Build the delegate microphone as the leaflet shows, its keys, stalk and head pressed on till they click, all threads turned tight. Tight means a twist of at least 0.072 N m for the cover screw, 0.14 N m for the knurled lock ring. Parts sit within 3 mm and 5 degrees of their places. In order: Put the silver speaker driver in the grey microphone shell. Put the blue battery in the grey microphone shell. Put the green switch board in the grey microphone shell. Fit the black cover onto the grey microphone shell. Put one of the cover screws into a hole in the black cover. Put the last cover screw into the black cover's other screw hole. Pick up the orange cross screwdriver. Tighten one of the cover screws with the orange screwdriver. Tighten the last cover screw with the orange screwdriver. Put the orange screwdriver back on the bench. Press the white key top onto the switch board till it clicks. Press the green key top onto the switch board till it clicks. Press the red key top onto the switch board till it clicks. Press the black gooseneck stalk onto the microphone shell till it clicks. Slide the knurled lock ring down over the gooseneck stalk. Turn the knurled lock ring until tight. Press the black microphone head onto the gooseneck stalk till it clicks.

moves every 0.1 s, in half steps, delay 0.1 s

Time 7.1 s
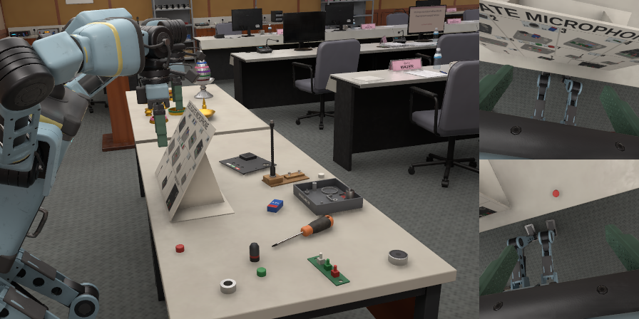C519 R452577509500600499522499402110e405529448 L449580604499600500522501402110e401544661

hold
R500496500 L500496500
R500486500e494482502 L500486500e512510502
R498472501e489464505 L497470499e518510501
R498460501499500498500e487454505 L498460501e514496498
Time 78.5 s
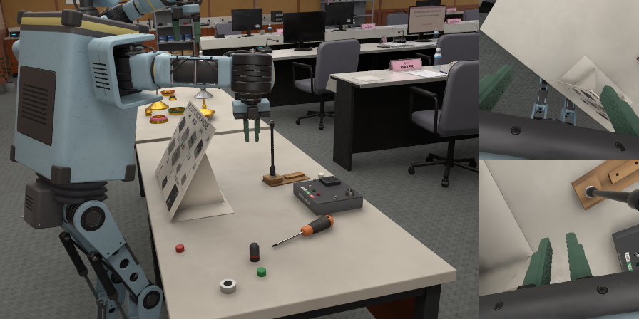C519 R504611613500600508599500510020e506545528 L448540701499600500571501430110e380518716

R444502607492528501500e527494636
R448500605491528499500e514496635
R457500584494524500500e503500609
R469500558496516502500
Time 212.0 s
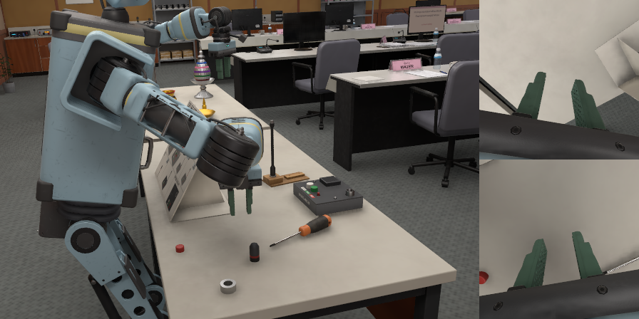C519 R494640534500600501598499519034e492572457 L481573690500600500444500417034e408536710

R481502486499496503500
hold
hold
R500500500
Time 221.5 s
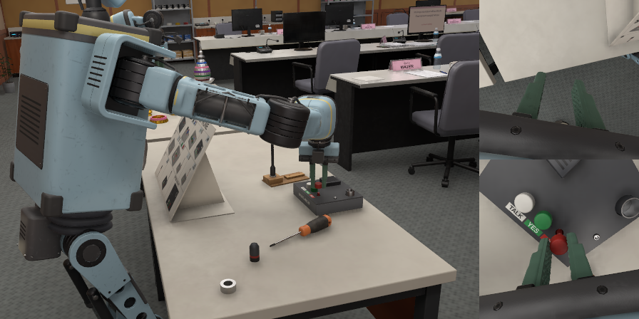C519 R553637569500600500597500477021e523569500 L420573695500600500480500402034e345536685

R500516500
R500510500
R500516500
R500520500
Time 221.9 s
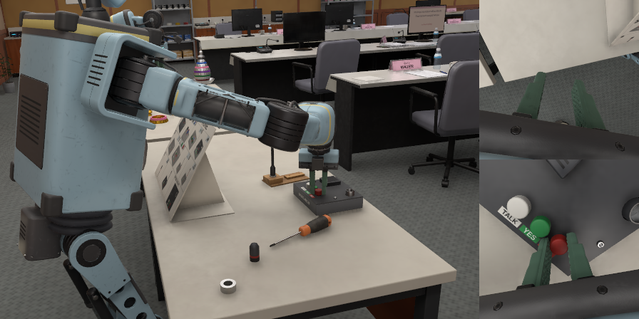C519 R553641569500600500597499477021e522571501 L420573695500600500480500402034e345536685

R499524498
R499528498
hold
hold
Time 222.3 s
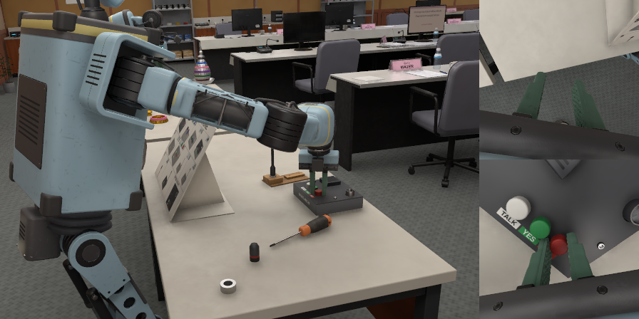C519 R553642570501600500597499477021e522571501 L419574694501600500480500402034e345536685

hold
hold
R499514498
R499506498
R499498498
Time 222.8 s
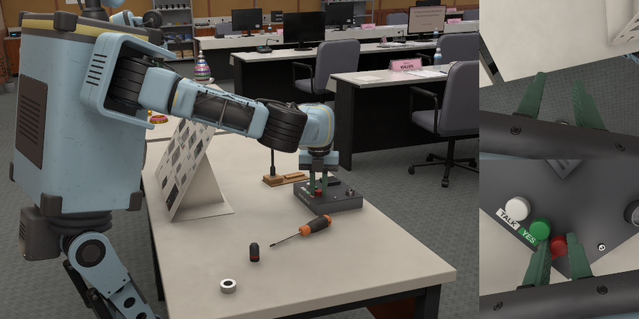C519 R553642570501600500597499477021e522571501 L420574695500600500480500402034e345536685

R499494498
R499492498
hold
hold
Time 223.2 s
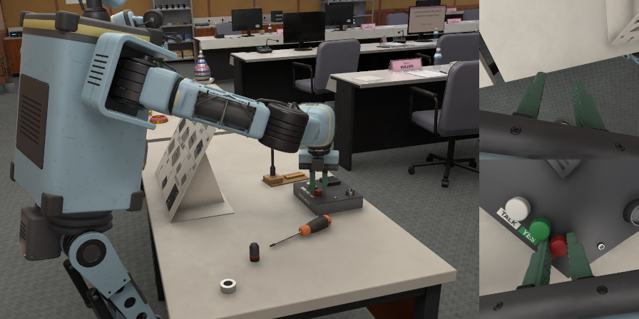C519 R553642570501600500597499477021e522571501 L420573695500600500480500402034e345536685

R499496498500500500513
hold
hold
hold
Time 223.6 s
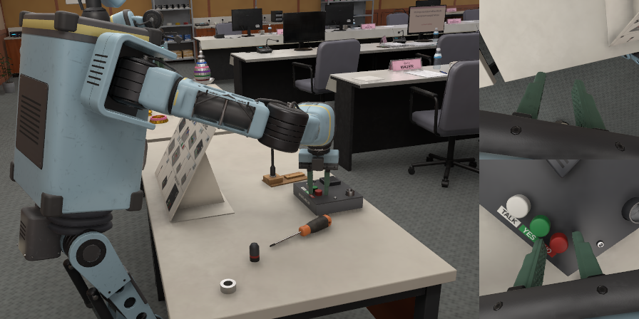C519 R553641569501600500597499477034e522571500 L420573695501600500480500402034e345536685

R500498500
R500488500
R497472503
R490452519
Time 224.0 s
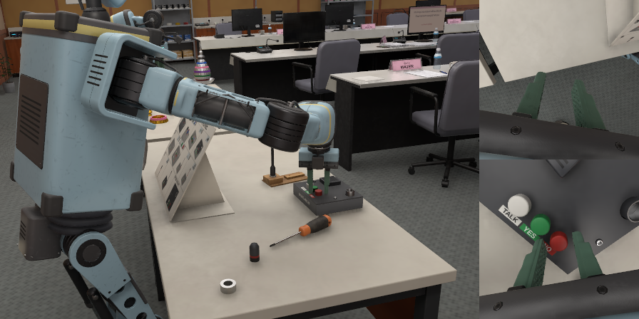C519 R553639569501600500597499477034e523570500 L420573695500600500480500402034e345536685

R478434537501496502500e510472520
R466428559499494503500e509470539
R455428576498494501500e507474555
R450428585500492500500e504476568
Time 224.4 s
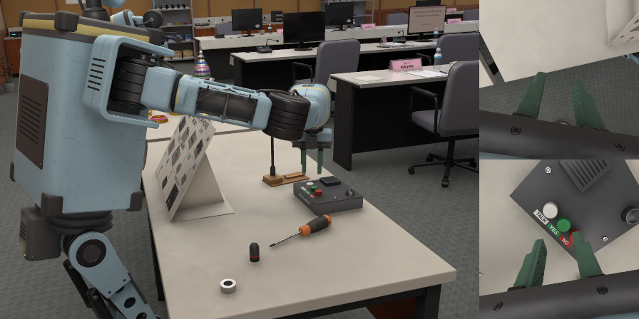C519 R548625579500600500598500480034e524565504 L420573695500600500480500402034e345536685

R448428586500492500500e499474572
R449426587500494500500e497472577
R448430586500492500500e492470581
R448430586500492500500
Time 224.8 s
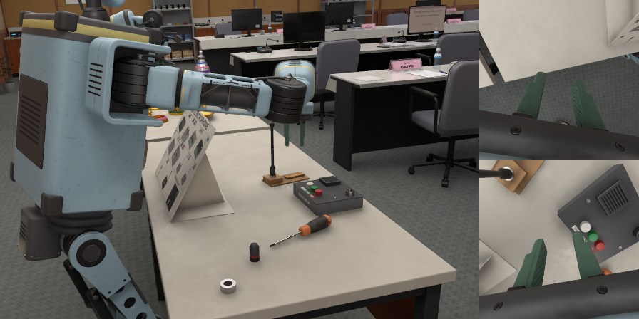C519 R536609597500600500599500485034e524559519 L420574695500600500480500402034e345536685

R451424587500492500500
R451432582500492500500
R455436576500494500500
R467450557500496500500
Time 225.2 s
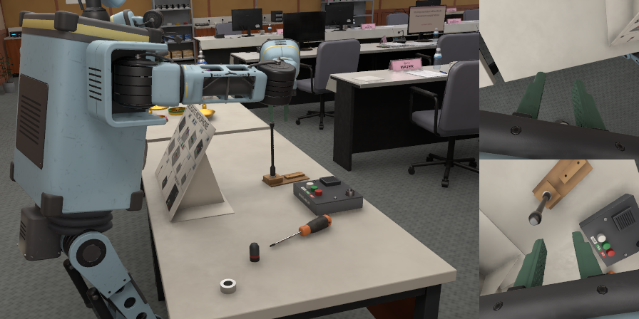C519 R526594615500600500600500491034e520552537 L420574695500600500480500402034e345536685

R480470536
R492488516
hold
hold
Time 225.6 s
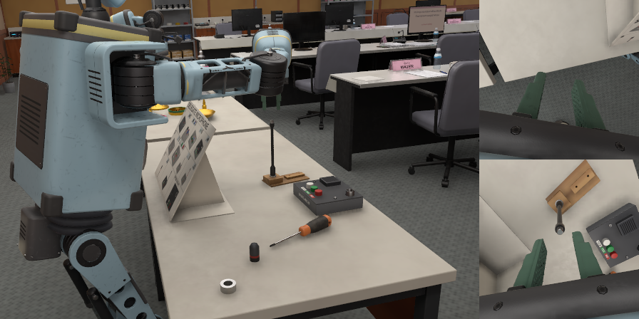C519 R522588622500600499600500492034e516548547 L420573695500600500480500402034e345536685

R500500500
R500502500500498500506
R500510500
R501522497
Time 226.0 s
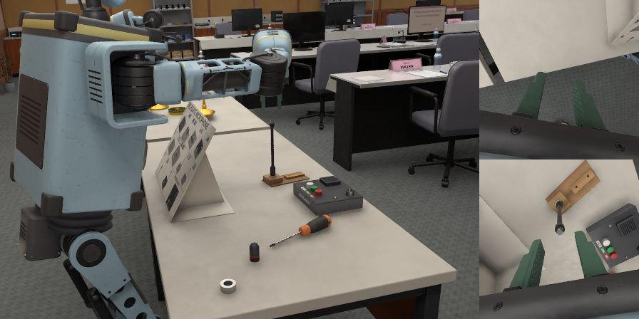C519 R522589622500600500600500493040e516548547 L420573695500600500480500402034e345536685

R501536497501500502500
R501546497
R502546499e503518492
R500540500e502514495
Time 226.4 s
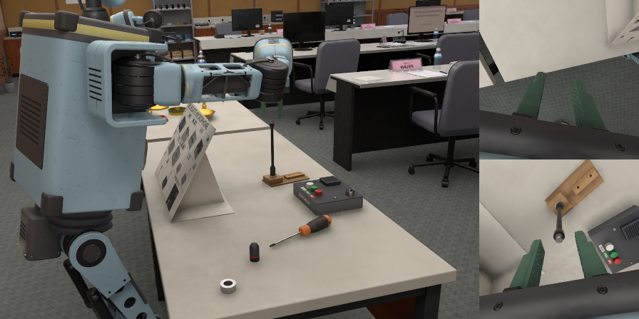C519 R522597621500600500600500493040e516552546 L420573695500600500480500402034e345536685

R500532500e500514496
R500528500
R500524500
R498516501
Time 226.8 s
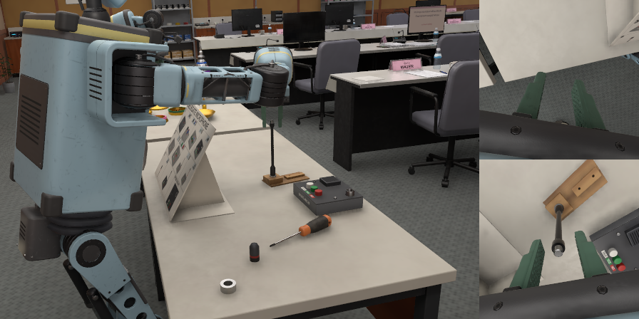C519 R522604621500600500600500493040e516555545 L420573695500600500480500402034e345536685

hold
hold
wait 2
R500500500502500499460
hold
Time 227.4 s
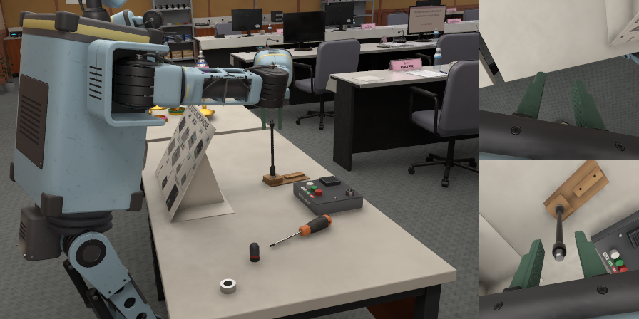C519 R522605622500600500600500493040e516556545 L420573695500600500480500402034e345536685

hold
hold
hold
hold
R502498499
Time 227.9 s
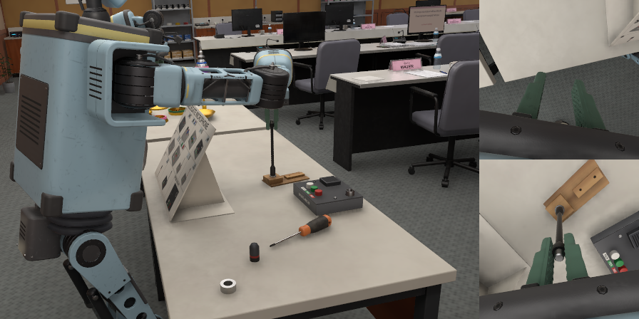C519 R522605622500600501600500493014e516556544 L420573695500600500480500402034e345536685

R500488500
R502476499
R506458493
R515448483
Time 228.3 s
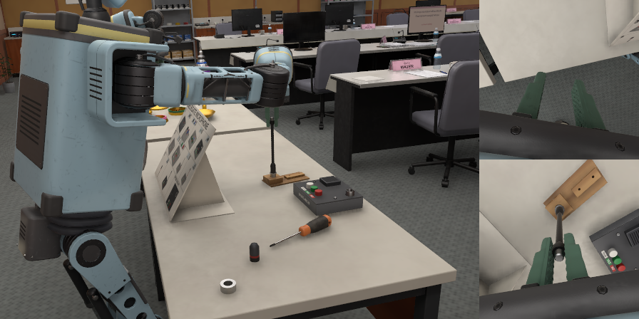C519 R522601621500600501600500493014e516555544 L420573695500600500480500402034e345536685

R540452460500504500500
R564462440500506500500
R581470422498506501500
R587472415500508500500e526480431
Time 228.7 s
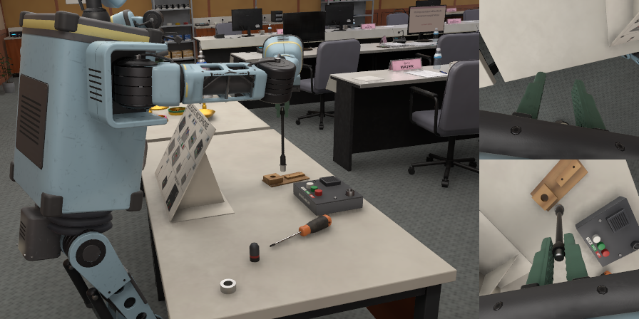C519 R532592612500600501600500490014e520551538 L420574695500600500480500402034e345536685

R590474412500508500500e521480429
R590474412499508498500e517482435
R590476412500508500500e514484443
R590474414500508500500
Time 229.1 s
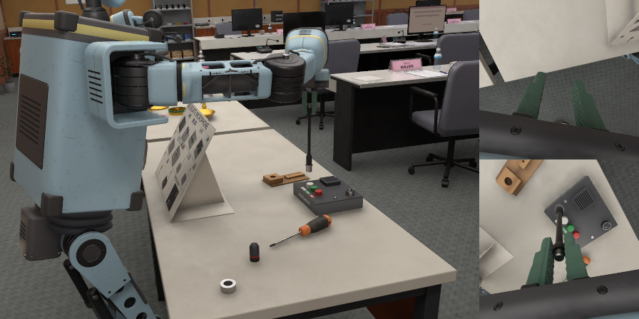C519 R551586593500600501599500485014e525547523 L420574695500600500480500402034e345536685

R590470414499508498500
R587476415499508498500
R574488427500506500500
R557498444500506500500
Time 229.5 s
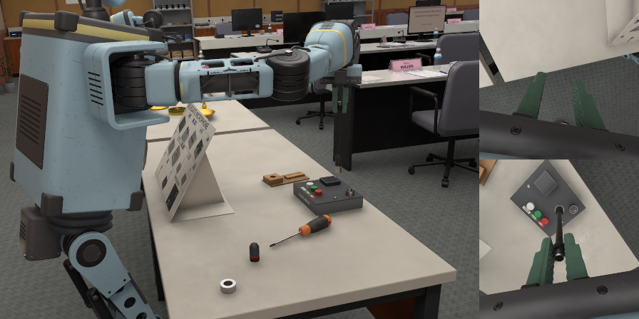C519 R570581575500600501598500479014e526544514 L420573695500600500480500402034e345536685

R533508469
R513510488
R502508499
R500504500
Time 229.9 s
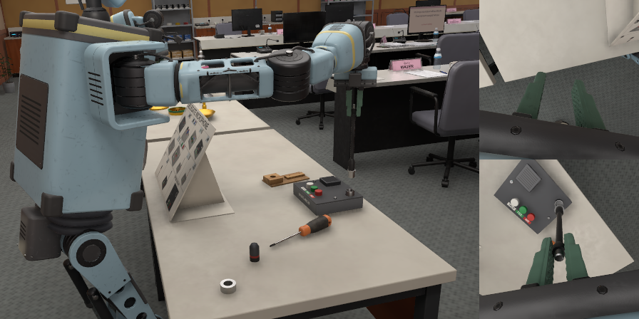C519 R576583569500600501597500477014e527544512 L420574695500600500480500402034e345536685

hold
hold
R498508501
R498520501
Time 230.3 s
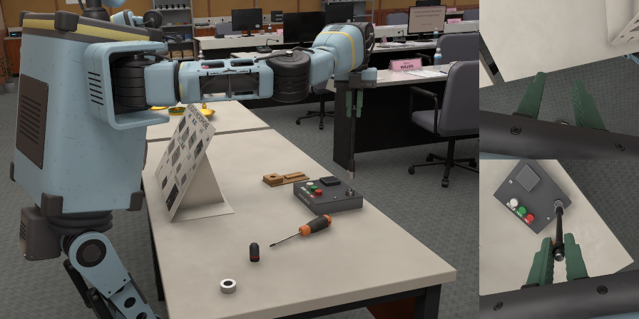C519 R576583569500600501597500477014e527544512 L420573695500600500480500402034e345536685

R497534499
R497542499
R497538499
R498526501e500506496
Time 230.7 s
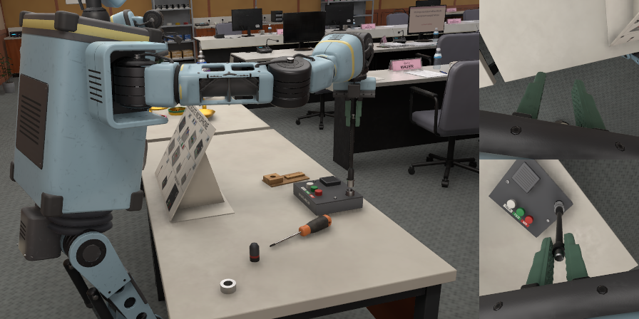C519 R576591569500600501597500477014e527547510 L420574695500600500480500402034e345536685

R498514501
R500508500
hold
hold
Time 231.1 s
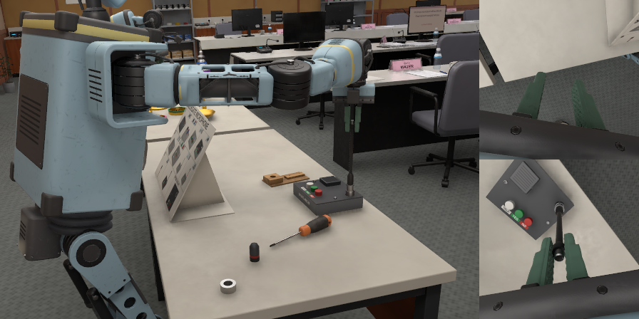C519 R576594569500600501597500477014e527549509 L420573695500600500480500402034e345536685

hold
R498502501
R498508501
R500514500
R501516497
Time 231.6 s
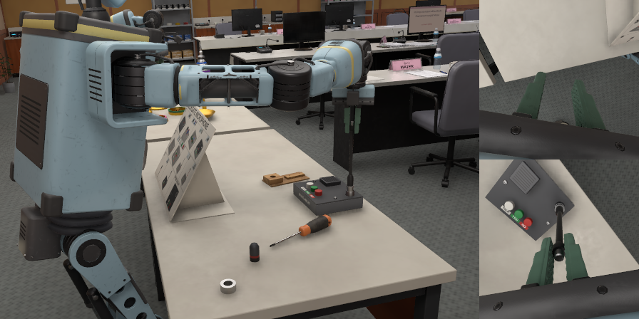C519 R575595569500600501597500477014e527549509 L420573695500600500480500402034e345536685

R500514500
R500510500
R500514500
R499522498
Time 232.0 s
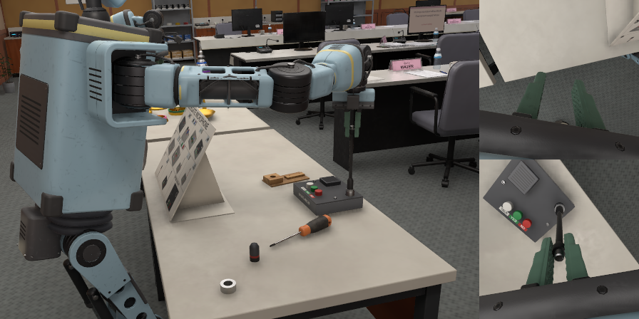C519 R576597569500600501597500477014e527550509 L420573695500600500480500402034e345536685

R499526498
R501530497498500501500
hold
R501526497
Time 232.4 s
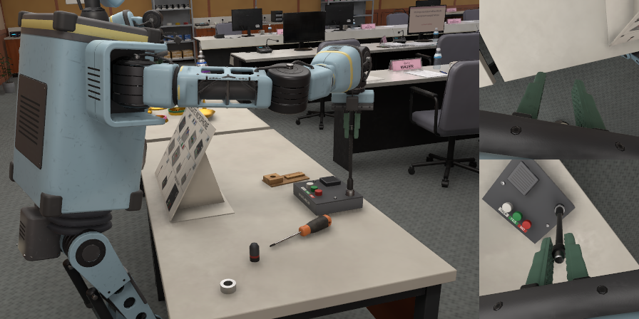C519 R576598569501600502597499477015e526551509 L419574695500600500480500402034e345536685

R497524497
hold
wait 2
R497514497
R497504497
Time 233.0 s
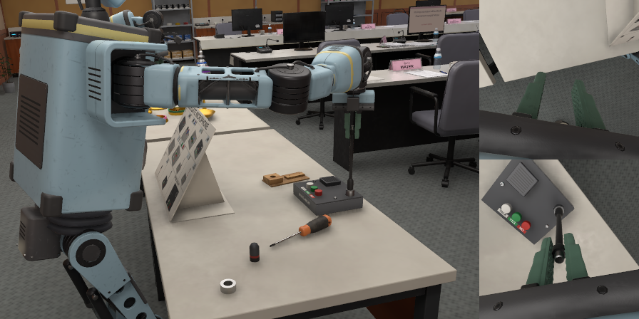C519 R576598569501600501597499477014e526551510 L420574695500600500480500402034e345536685

R497498497
R497496497
R497494497
hold
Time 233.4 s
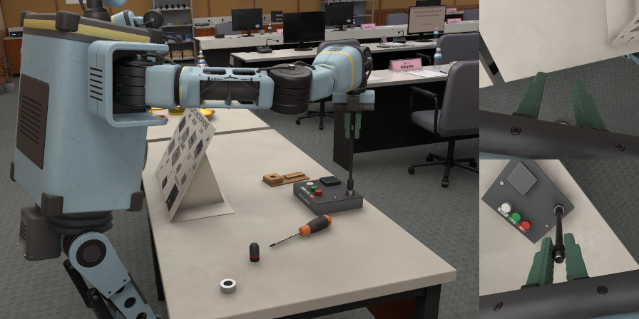C519 R576598569500600501597500477014e527551509 L420574695500600500480500402034e345536685

hold
hold
R499496498498500501518
hold
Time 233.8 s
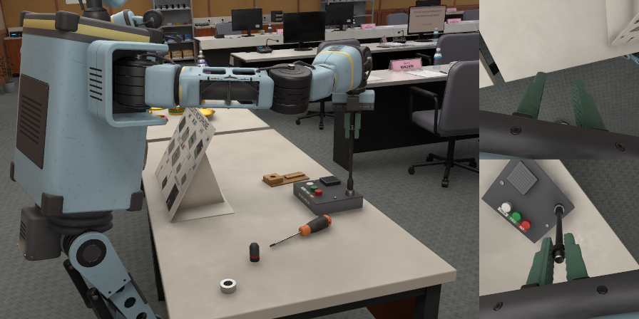C519 R576598569500600501597500477014e527551509 L420573695500600500480500402034e345536685

R497496499500500500500
hold
R500500500
R502488499
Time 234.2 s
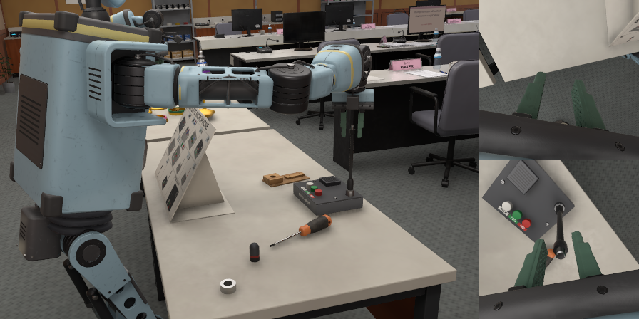C519 R575598569500600500597500477032e526551509 L420573695500600500480500402034e345536685

R500472500
R494456496498504501500
R486450486494508502500
R464472465483522507500
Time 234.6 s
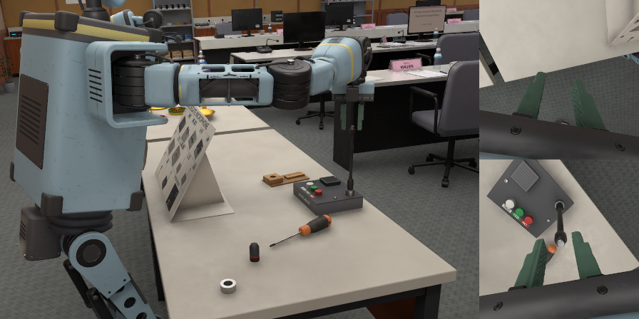C519 R575591568500600499597500475032e527548509 L420573695500600500480500402034e345536685

R442502442474536511500e500494463
R422528426467546515500e499490449
R412538415465552521500e499480444
R407550415465554525500e496480448
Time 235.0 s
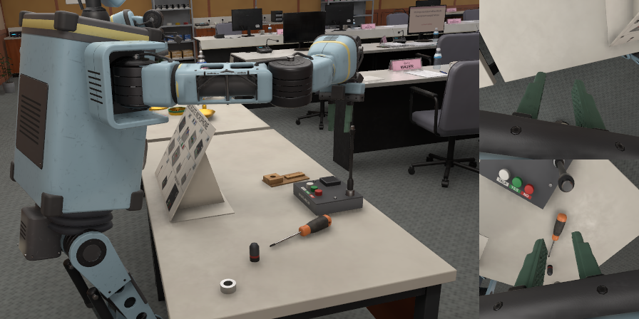C519 R562591555489598482587500450032e527546502 L420573695500600500480500402034e345535685

R409554418466554529500e496488452
R412560426470556534500e493506455
R413572429474556537500e493530455
R417574434476556538500e489540453
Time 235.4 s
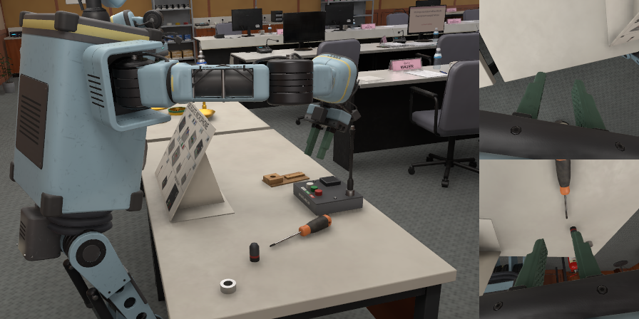C519 R543604539459586470560500420032e526544491 L420574695500600500480500402034e345536685

R419578438479556539500e484546450
R424572445485554538500e481544447
R430566451491548536500e480538450
R448552463494536528500
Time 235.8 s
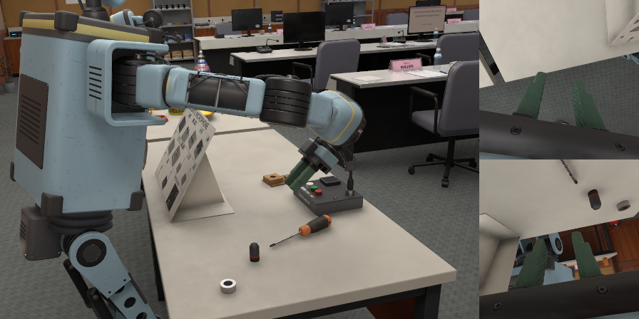C519 R526619526428567482524500403032e523553480 L420573695501600500480500402034e345535685

R471528477498522516500
R487512490499510507500
hold
hold
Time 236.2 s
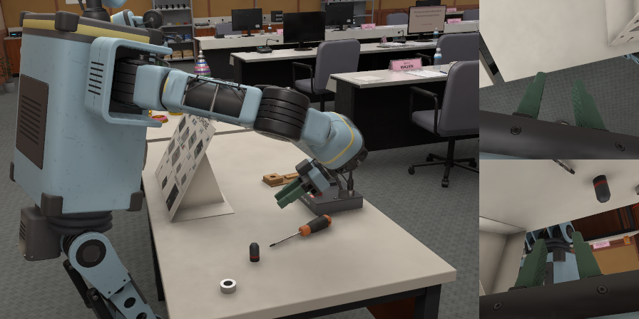C519 R520625521419558492510500400032e520557474 L420573695500600500480500402034e345536685

hold
B500500499
B501498491
B504495476
B506491460
